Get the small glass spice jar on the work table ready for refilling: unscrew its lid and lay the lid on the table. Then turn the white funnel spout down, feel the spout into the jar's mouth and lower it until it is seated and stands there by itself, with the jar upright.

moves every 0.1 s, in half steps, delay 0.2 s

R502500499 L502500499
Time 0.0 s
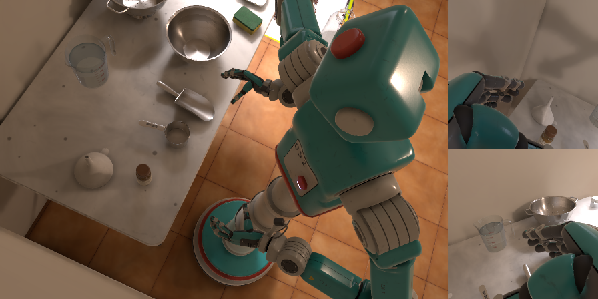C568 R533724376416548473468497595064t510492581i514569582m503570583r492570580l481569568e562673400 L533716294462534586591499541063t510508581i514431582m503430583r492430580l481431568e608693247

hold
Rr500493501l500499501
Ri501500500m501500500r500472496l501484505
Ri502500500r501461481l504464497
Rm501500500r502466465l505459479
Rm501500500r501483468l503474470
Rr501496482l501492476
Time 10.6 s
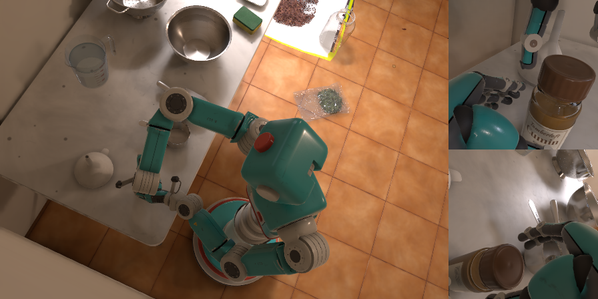C568 R480781337500600500487500599053t510500582i516562583m504562583r493526544l486526539e502727363 L482793333463547580591500542062t510505582i514433583m503433583r492433580l481433569e550778275

R502504499 L498504510e489490510
R502502499
hold
hold
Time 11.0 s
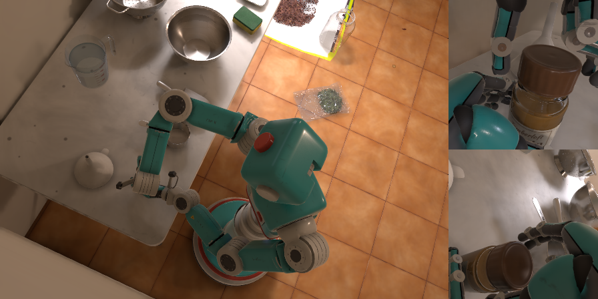C568 R480783337500600500488500599053t510500582i516562583m504562583r493526544l486526539e502728362 L480795337463547580591500542062t510505582i514433583m503433583r492433580l481433569e547776278

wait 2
R504498500
R506496499
hold
R504498498
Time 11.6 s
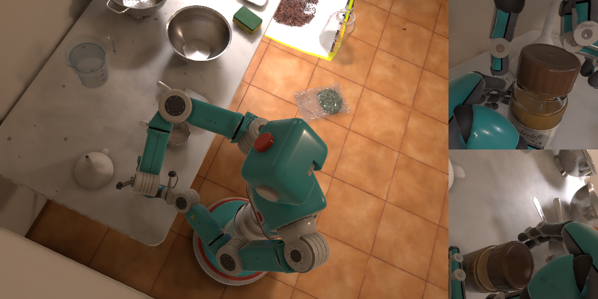C568 R480783337500600500488500599053t510500582i516562583m504562583r493526544l486526539e502728362 L480796337463547580591500542062t510505582i514433583m503433583r492433580l481433569e547776278

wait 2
Rt500505500i500494500m500495500 Lt500494500i500504500m500505500r500505500l500502501
hold
Rt500505500i500494500m500495500 Lt500494500m500505500r500505500
Rt500505500i500494500m500495500 Lt500494500i500503499m500505500r500505500l500502501
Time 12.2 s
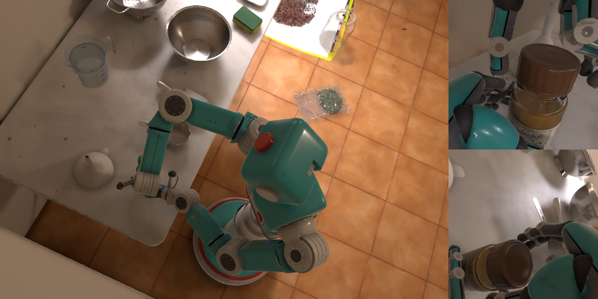C568 R480783337500600500488500599048t510502582i516559583m504560583r493526544l486526539e502728362 L480796337463547580591500542057t510502582i514436583m503436583r492435580l481434569e547776278

Rt500505500i500494500m500495500 Lt500494500i500504500m500505500r500505500
Ri500495500m500495500 Lt500494500i500504500m500505500r500505500l500502501
Rt500504500i499500500m500495500 Lt500494500i500505500m500505500r500505500l501502501
Rt500499500m500495500 Lt500495500i500505500m500505500r500505500l501503501
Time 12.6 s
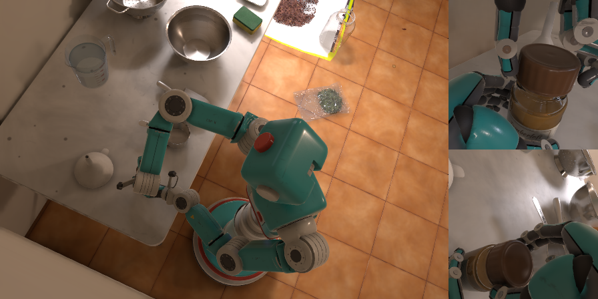C568 R480783337500600500488500599037t510507582i516553583m504554583r493526544l486526539e502728362 L480796337463547580591500542044t510495582i514440583m503442583r492442580l481436570e547776278

Rm500497500 Lt500501500i500505500m500500499r500505500l500504501
Rt502518497i499490499m500491498r500500499l500500499 Lt500499500i500501500r500504500l500504501
Rt504535488i499482496m499484494r500500498l500500498 Lt501481497i500509499m500505499r500502500l500508501
Rt504535487i499482496m499483493 Lt504463487i500518497m500511499r500504499
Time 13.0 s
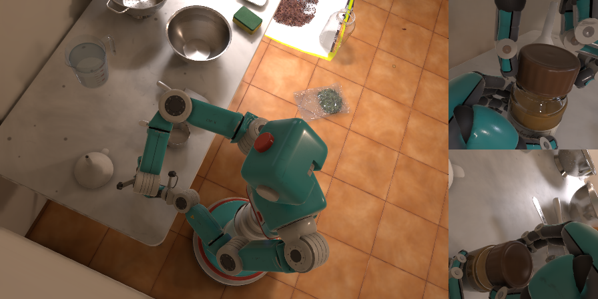C568 R480783337500600500488500599036t509506582i515553583m504551583r493526544l486526539e502728362 L480796336463547580591500542040t510494582i514444583m503444582r492446580l482440572e547776278

Rt504535486i499480495m500481492r500500498 Lt506455475i499526493m500515497r500506499
Rt504535485i498479494r500500498l501500498 Li499526493r500507499
Rt504536484m500481492 L502500499t506457474i500528491m500517495l500503500
Rt504537483r500500498 Lr501508499
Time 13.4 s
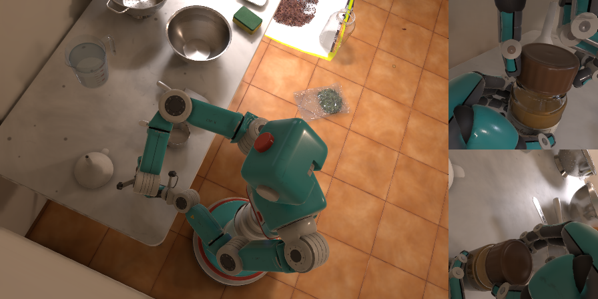C568 R480783337500600500487500599031t510510582i517551583m505550583r493526541l486526537e502728362 L480795337463547580591501542035t510490582i513445583m502444583r491446580l482447572e547776278

Rt504538482i497479493m498480491l500500498
Rt505540480i497477493m498479491r500500498
Rt506542476i497475491m498477489 L504496500500500500500
Rt507544473i498474490m498476488r500501499l500501499
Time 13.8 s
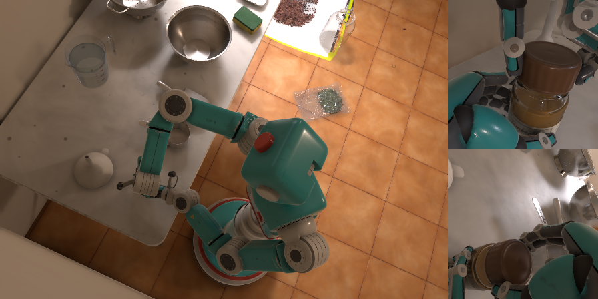C568 R481783337500600500488500599031t510510582i516551583m506550583r494526539l486526535e502728362 L480796337463547580591500542035t511490582i522446583m503445582r492447580l482450572e547776278

Lt506456474i491528491m500516496
R502500499 L504500498
R502504499 L504504498
R504504500500494500500 L501508497i501527492r502508499
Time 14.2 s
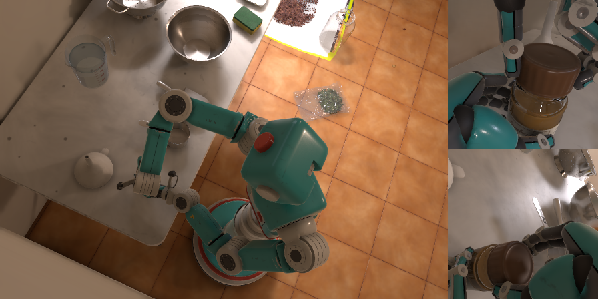C568 R480783337500600500487500599031t509510582i513551583m502549583r494527538l486527534e502728362 L480795337463547580591500542035t509490582i515446583m503445582r492447580l482450572e547776278

R504502500500482500500t507543474r500501499l500501500
R504502498500466500500
R502502499500450500500
R502502499500432500500
